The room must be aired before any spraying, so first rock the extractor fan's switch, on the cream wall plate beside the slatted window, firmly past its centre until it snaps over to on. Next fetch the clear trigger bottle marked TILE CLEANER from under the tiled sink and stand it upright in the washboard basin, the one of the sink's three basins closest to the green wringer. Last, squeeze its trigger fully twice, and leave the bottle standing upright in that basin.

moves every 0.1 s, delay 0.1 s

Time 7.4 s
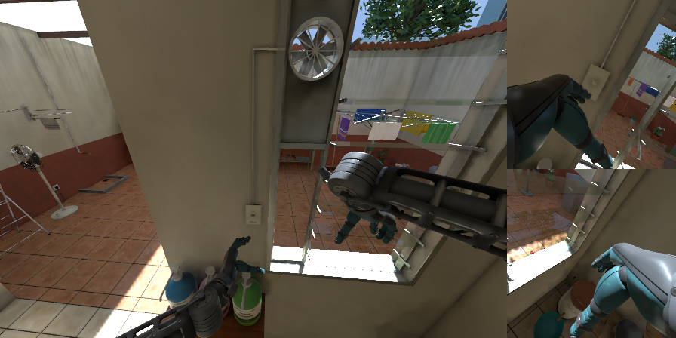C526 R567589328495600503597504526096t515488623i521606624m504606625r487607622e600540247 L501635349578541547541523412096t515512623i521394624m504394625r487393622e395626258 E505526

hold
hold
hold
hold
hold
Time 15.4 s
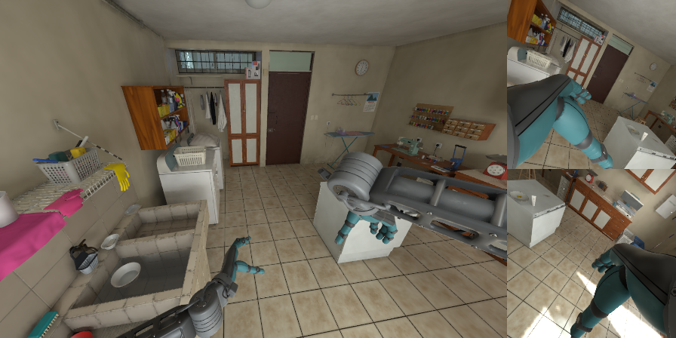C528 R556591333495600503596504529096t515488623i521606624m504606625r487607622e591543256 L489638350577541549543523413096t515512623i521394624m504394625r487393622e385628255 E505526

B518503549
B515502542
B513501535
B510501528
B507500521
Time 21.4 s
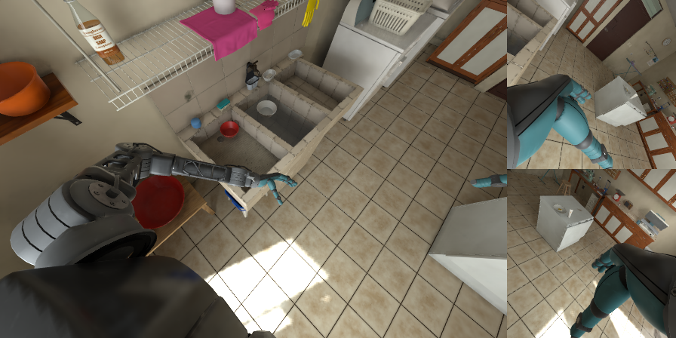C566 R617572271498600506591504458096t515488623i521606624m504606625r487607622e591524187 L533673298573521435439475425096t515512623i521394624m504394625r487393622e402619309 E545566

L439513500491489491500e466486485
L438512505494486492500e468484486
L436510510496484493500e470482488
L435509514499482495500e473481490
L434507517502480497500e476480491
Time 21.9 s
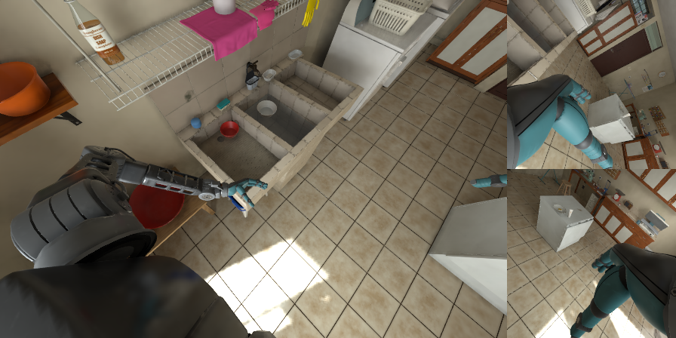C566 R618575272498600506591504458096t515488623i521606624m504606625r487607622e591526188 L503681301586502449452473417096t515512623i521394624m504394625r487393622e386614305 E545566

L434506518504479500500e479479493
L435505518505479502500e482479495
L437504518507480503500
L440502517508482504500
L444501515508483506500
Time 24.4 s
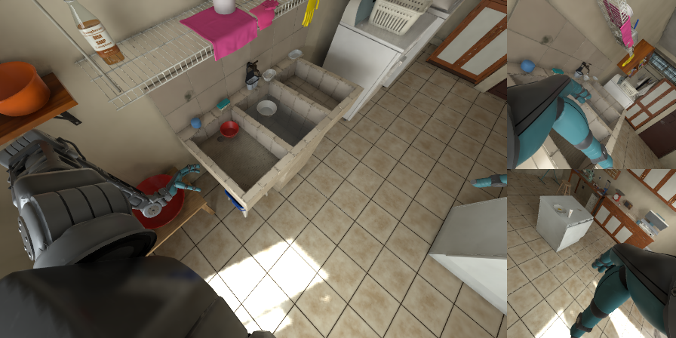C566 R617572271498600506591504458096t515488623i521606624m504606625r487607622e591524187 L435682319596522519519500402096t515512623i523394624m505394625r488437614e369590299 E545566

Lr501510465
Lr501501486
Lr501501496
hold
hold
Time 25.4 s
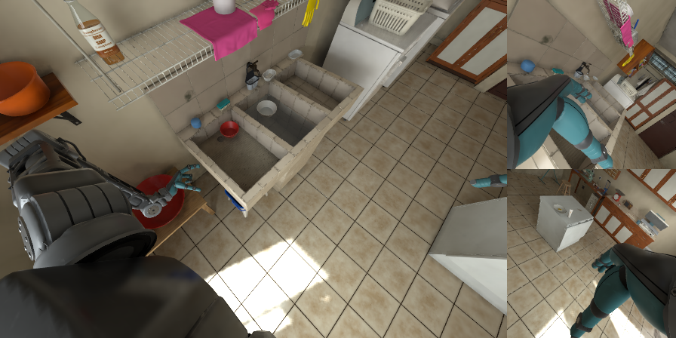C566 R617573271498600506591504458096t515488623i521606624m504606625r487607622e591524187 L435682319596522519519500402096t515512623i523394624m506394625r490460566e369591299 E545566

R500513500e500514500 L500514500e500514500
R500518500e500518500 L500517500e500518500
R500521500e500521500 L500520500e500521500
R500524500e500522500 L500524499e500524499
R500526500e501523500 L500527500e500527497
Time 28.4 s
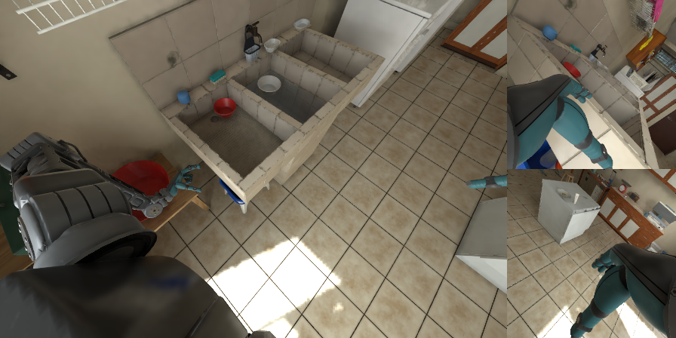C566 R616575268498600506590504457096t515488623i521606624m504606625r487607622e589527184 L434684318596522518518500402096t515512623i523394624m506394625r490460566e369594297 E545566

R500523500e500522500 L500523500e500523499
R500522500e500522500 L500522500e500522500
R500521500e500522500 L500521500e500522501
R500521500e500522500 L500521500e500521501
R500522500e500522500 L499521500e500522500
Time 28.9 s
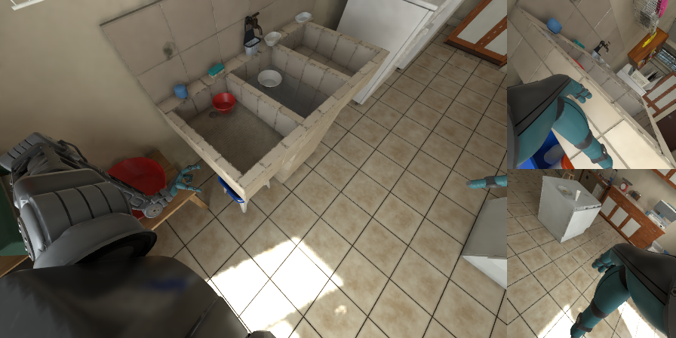C566 R614573269498600506591504458096t515488623i521606624m504606625r487607622e588524186 L433683319596522518519500402096t515512623i523394624m506394625r490460566e367591298 E545566

R500522500e500522500 L500522500e500522500
R500522500e500522500 L500523500e500523500
R500522500e500522500 L500522500e500523500
R500522500e500522500 L500522500e500522500
R500522500e500522500 L500522500e500522500
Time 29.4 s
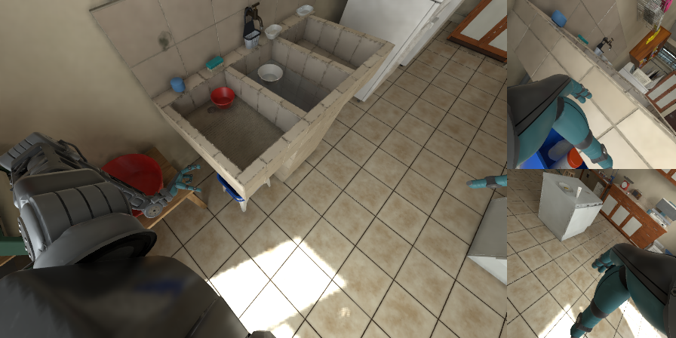C566 R618576271498600506590504457096t515488623i521606624m504606625r487607622e591526188 L436685322596522518518500402096t515512623i523394624m506394625r490460566e370594301 E545566

R500522500e500522500 L500523500e500523500
R500521500e500522500 L500521500e500522501
R500519500e499521500 L500518500e500519503
R500515500e499519500 L500515500e501516504
R500512500e499514500 L500512500e501512503
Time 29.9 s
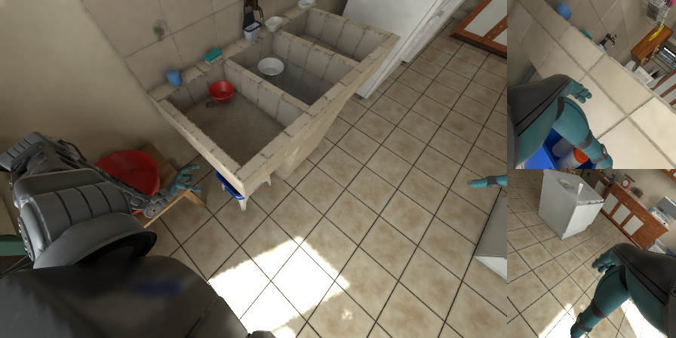C566 R617577270498600506591504458096t515488623i521606624m504606625r487607622e591529186 L435687319596522519519500402096t515512623i523394624m506394625r490460566e369596299 E545566

R500508500e500509500 L500508500e500508501
L500504500e500505499
R500502500
hold
hold
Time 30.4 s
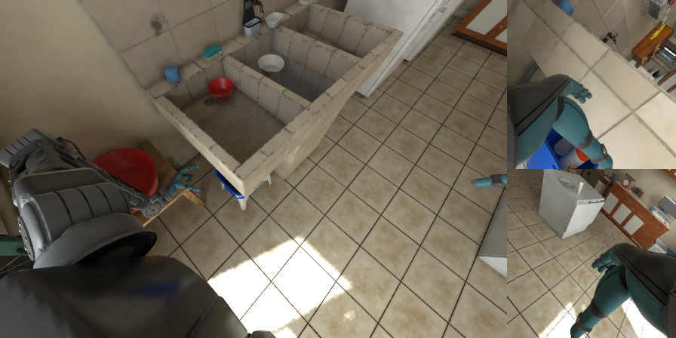C565 R619572271498600506591504458096t515488623i521606624m504606625r487607622e593524187 L437681320596522519519500402096t515512623i523394624m506394625r490460566e372590300 E545566

L500501500
hold
hold
hold
hold
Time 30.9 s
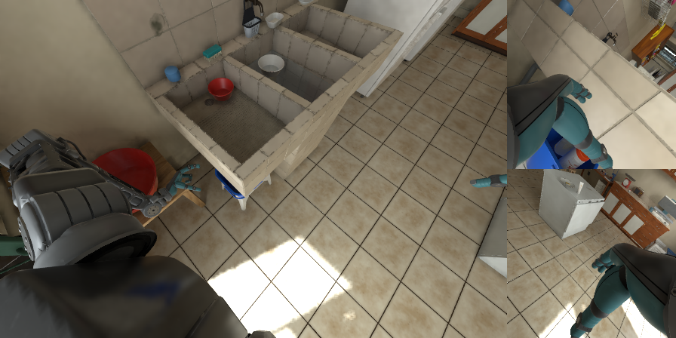C566 R618573270498600506590504457096t515488623i521606624m504606625r487607622e591525186 L436683320596522518518500402096t515512623i523394624m506394625r490460566e371591300 E545566

R500503500e500503500 L500503500e500503500
R500508500e500508500 L500508500e500508500
R500515500e500515500 L500515500e500515500
R500521500e500520500 L500521500e500521499
R500526500e501523500 L500526500e500526497
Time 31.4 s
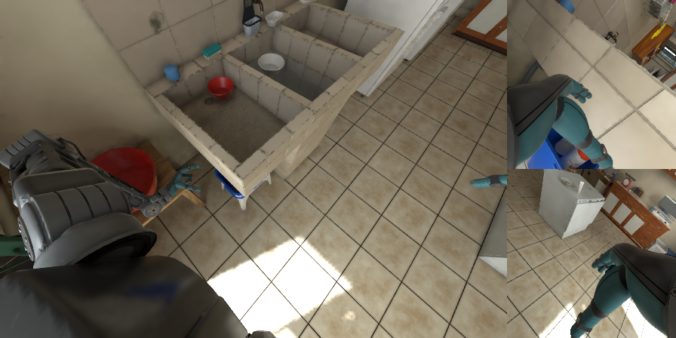C565 R619573271498600506591504458096t515488623i521606624m504606625r487607622e593525187 L437683320596522519519500402096t515512623i523394624m506394625r490460566e372591299 E545566

R500526500e501523500 L500526500e499526496
R500524500e500522500 L500524499e500524498
R500522500e500522500 L500522500e500522500
R500521500e500522500 L500521500e500522501
R500522500e500523500 L500522500e500522500
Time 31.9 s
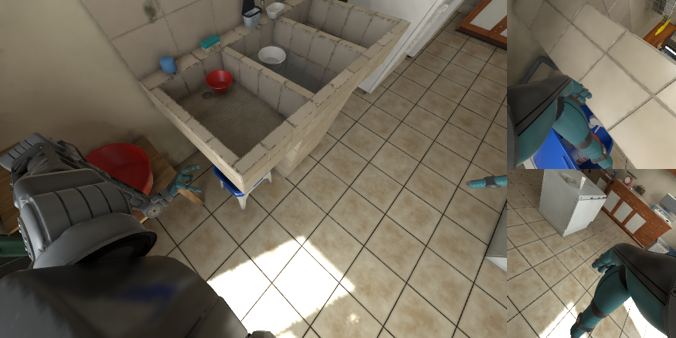C566 R616574270498600506591504458096t515488623i521606624m504606625r487607622e590524186 L434683319596522519519500402096t515512623i523394624m506394625r490460566e368592297 E545566

R500522500e500523500 L500523500e500523500
R500522500e500522500 L500523500e500523500
R500522500e500522500 L500522500e500522500
R500522500e500522500 L500521500e500521501
R500522500e500522500 L500521500e500521501
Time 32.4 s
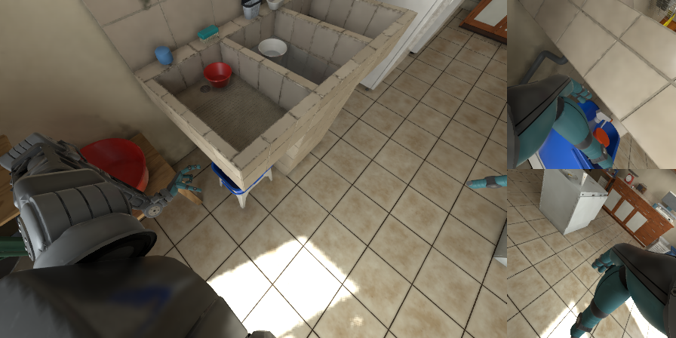C566 R612576268498600506590504457096t515488623i521606624m504606625r487607622e585528184 L430685320596522517518500402096t515512623i523394624m506394625r490460566e365595299 E545566

R500522500e500522500 L500522500e500522500
R500522500e500522500 L500523500e500523500
R500521500e500522500 L500521500e500521501
R500517500e499520500 L500517500e500517504
R500510500e498514500 L500510500e500511504
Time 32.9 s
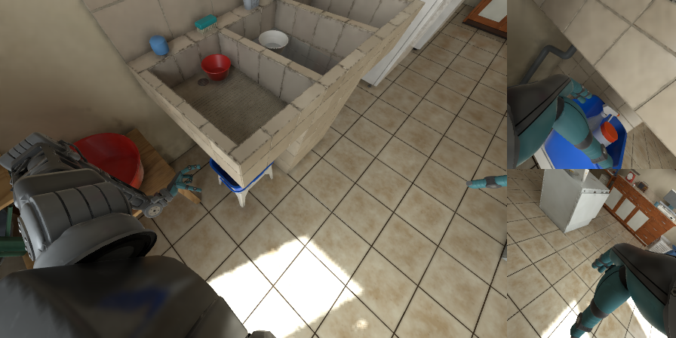C566 R612577269498600506590504457096t515488623i521606624m504606625r487607622e585529186 L431686320596522517518500402096t515512623i523394624m506394625r490460566e365596300 E545566

Le500505502
hold
hold
L500501500
hold
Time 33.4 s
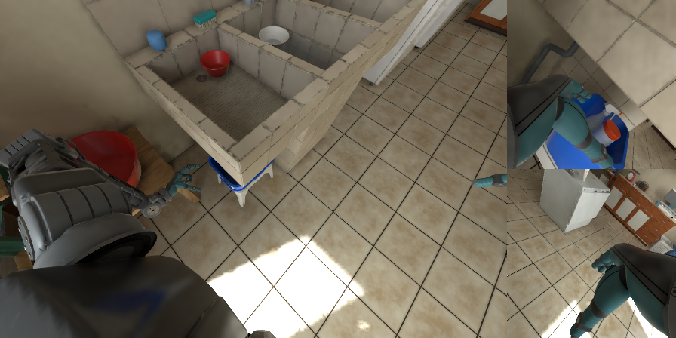C566 R617574270498600506590504457096t515488623i521606624m504606625r487607622e590526186 L435684320596522518519500402096t515512623i523394624m506394625r490460566e370592300 E545566

hold
hold
hold
hold
hold
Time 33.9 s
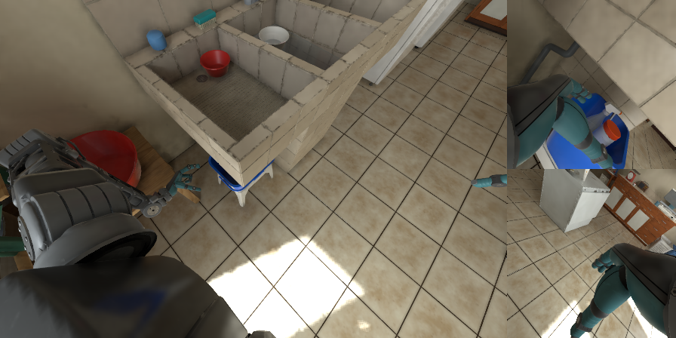C566 R617574270498600506590504458096t515488623i521606624m504606625r487607622e590526186 L435684320596522518519500402096t515512623i523394624m506394625r490460566e370593300 E545566

hold
hold
hold
hold
hold
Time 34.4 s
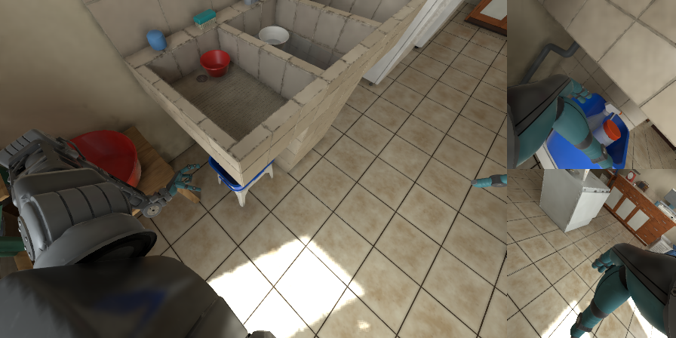C566 R617574270498600506590504458096t515488623i521606624m504606625r487607622e590526186 L435684320596522518519500402096t515512623i523394624m506394625r490460566e370593300 E545566

hold
hold
hold
hold
hold
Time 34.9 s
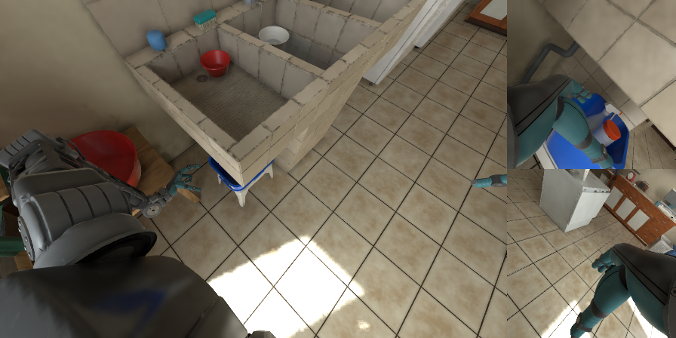C566 R617574270498600506590504458096t515488623i521606624m504606625r487607622e590526186 L435684320596522518519500402096t515512623i523394624m506394625r490460566e370593300 E545566

hold
hold
hold
hold
hold
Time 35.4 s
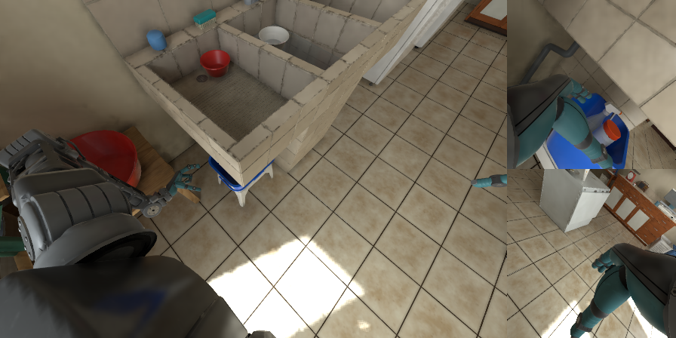C566 R617574270498600506590504458096t515488623i521606624m504606625r487607622e590526186 L435684320596522518519500402096t515512623i523394624m506394625r490460566e370593300 E545566

hold
hold
hold
hold
hold
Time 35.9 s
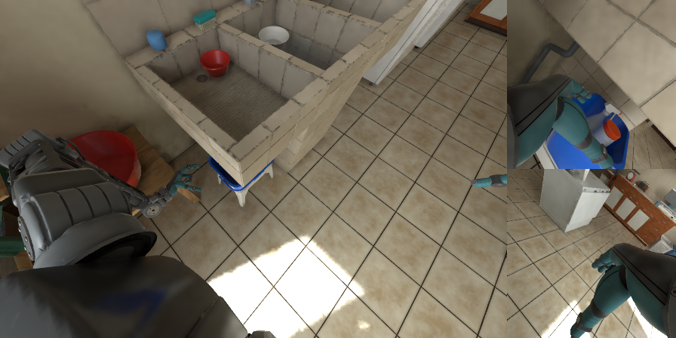C566 R617574270498600506590504458096t515488623i521606624m504606625r487607622e590526186 L435684320596522518519500402096t515512623i523394624m506394625r490460566e370593300 E545566

hold
hold
hold
hold
hold
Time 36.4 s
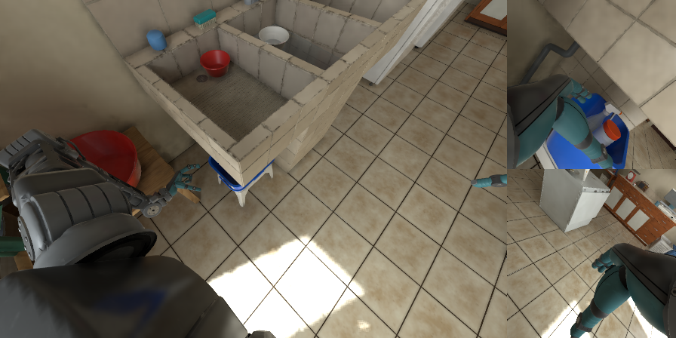C566 R617574270498600506590504458096t515488623i521606624m504606625r487607622e590526186 L435684320596522518519500402096t515512623i523394624m506394625r490460566e370593300 E545566

hold
hold
hold
hold
hold
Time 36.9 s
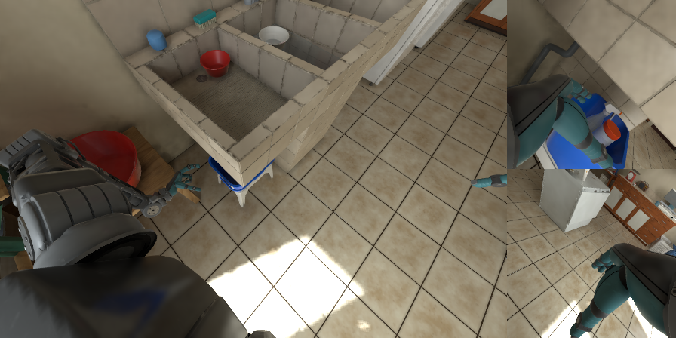C566 R617574270498600506590504458096t515488623i521606624m504606625r487607622e590526186 L435684320596522518519500402096t515512623i523394624m506394625r490460566e370593300 E545566

hold
hold
hold
hold
hold
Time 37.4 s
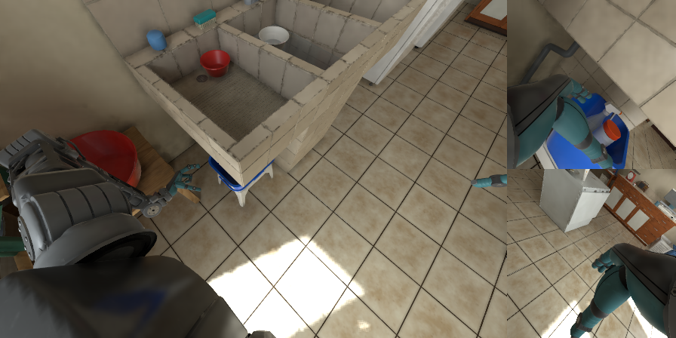C566 R617574270498600506590504458096t515488623i521606624m504606625r487607622e590526186 L435684320596522518519500402096t515512623i523394624m506394625r490460566e370593300 E545566

hold
hold
hold
hold
hold
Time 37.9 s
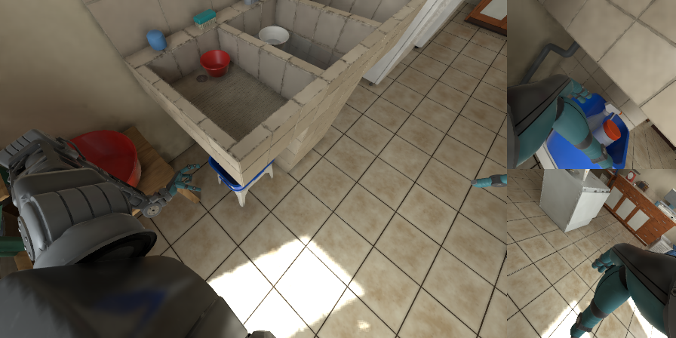C566 R617574270498600506590504458096t515488623i521606624m504606625r487607622e590526186 L435684320596522518519500402096t515512623i523394624m506394625r490460566e370593300 E545566

hold
hold
hold
hold
hold
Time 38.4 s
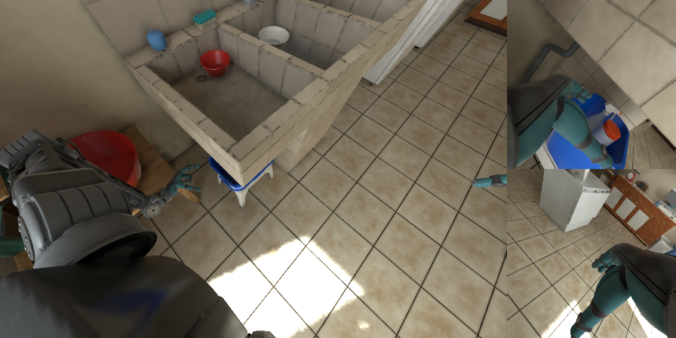C566 R617574270498600506590504458096t515488623i521606624m504606625r487607622e590526186 L435684320596522518519500402096t515512623i523394624m506394625r490460566e370593300 E545566

hold
hold
hold
hold
hold
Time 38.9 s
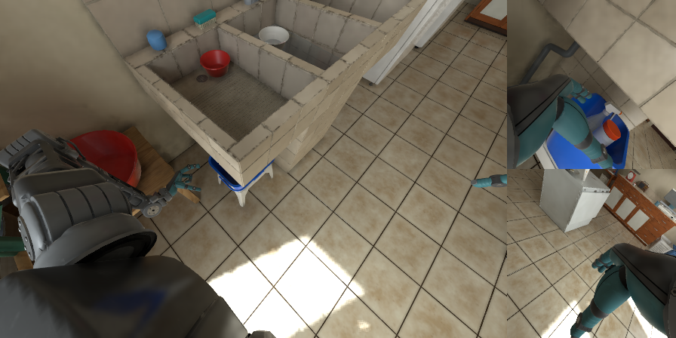C566 R617574270498600506590504458096t515488623i521606624m504606625r487607622e590526186 L435684320596522518519500402096t515512623i523394624m506394625r490460566e370593300 E545566

hold
hold
hold
hold
hold
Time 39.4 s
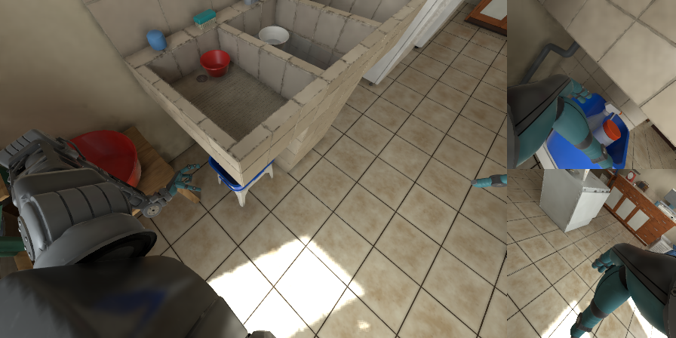C566 R617574270498600506590504458096t515488623i521606624m504606625r487607622e590526186 L435684320596522518519500402096t515512623i523394624m506394625r490460566e370593300 E545566

L502501509500504501500t500495501i500508501m500506500
L504501518501509501500t500488501i500516501m500512500
L506501529501514501500t500487501i500514501m500512500
L508501535501517502500t500487500i500512500m500512500
L510502538502519502500t500488500i500512500m500512500
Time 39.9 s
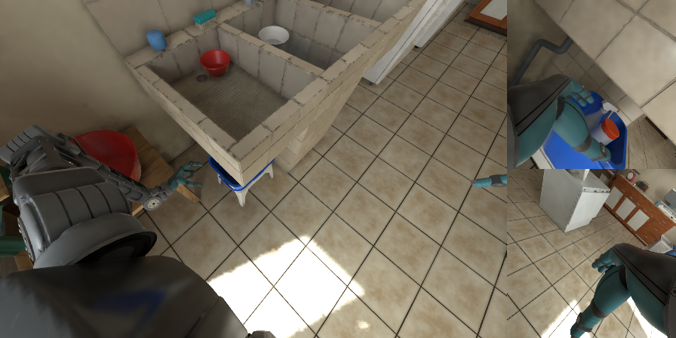C566 R617574270498600506590504458096t515488623i521606624m504606625r487607622e590526186 L437684327597523505505501400077t515500624i523410626m506406625r490460566e372591305 E545566

L512502538503519502500t500487500i500511500m500512500
L513503537504517502500t500494500i500505500m500506500
L515503537506514502500t500496500i500502500m500505500
L517503536509511501500t500501500m500501500
L519502534511509500500t500492499i500505499m500505499r500499499
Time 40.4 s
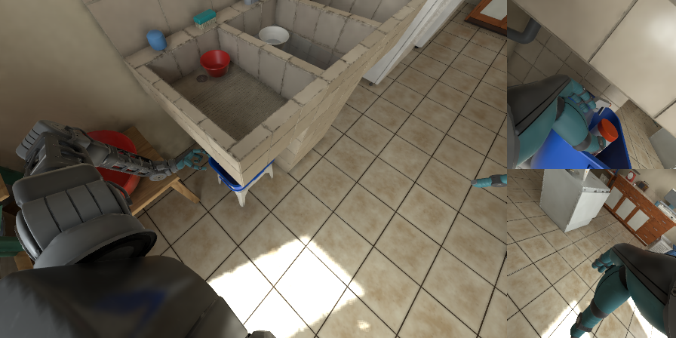C566 R617574270498600506590504457096t515488623i521606624m504606625r487607622e590526186 L443686343594526480477507403052t515487624i523421626m506419625r490460566e375594307 E545566

L521503531512506498500t500498500i500501500m500502500r500499500
L523505528512502496500t500490499i500505499m500505499r500500499
L526507525510499495500t500502500i500498500m501500500r500500501
L528508522507497495500
L528510520503496496500m500498501
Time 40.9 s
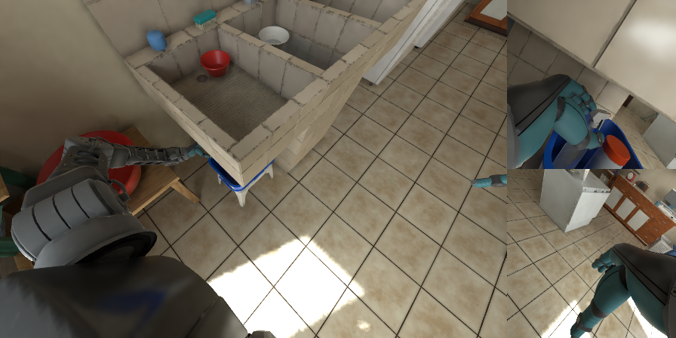C566 R617574270498600506590504458096t515488623i521606624m504606625r487607622e590526186 L454688359594526476470526408041t515480624i523425625m506424625r490460566e384609306 E545566

L526511518499495498500
L522510514497496499500
L517507510497497499500
L509504505
L503502502
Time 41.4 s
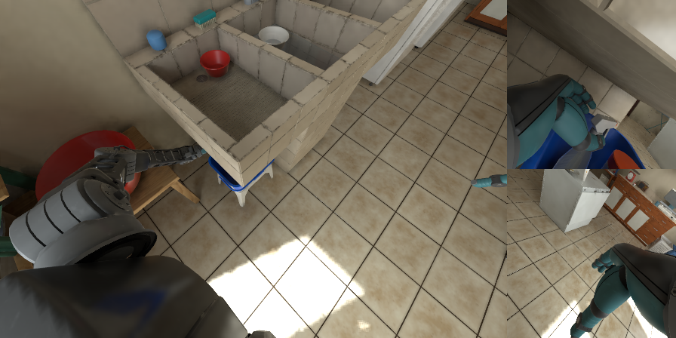C566 R617574270498600506590504457096t515488623i521606624m504606625r487607622e590526186 L467692367596521482477527407048t515485624i523422625m506422626r490459567e395620306 E545566

hold
hold
hold
hold
hold
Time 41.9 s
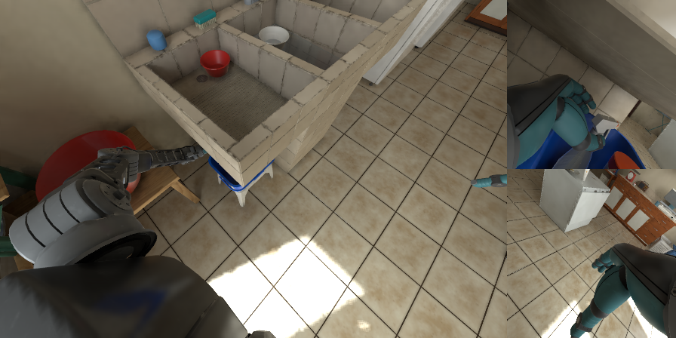C566 R617574270498600506590504458096t515488623i521606624m504606625r487607622e590526186 L467693367596522482477527407048t515485624i523422625m506422626r490459567e395620306 E545566

hold
hold
hold
hold
hold
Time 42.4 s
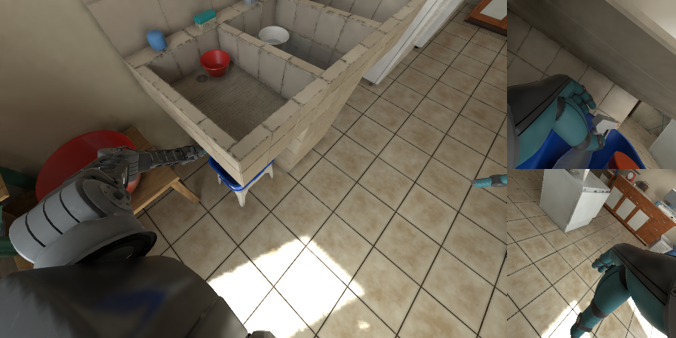C566 R617574270498600506590504458096t515488623i521606624m504606625r487607622e590526186 L467693368596522482477527407048t515485624i523422625m506422626r490459567e395620306 E545566

hold
hold
hold
hold
hold
